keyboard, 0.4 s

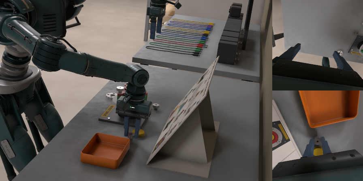R 39 689 1351, -1 100 1, -97 -1 25, 25. L 125 478 1923, 0 100 0, -27 0 -96, 110. Base. Camera 1540, 3 37 93, 100 -8 0

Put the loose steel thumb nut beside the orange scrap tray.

R> f5 z10
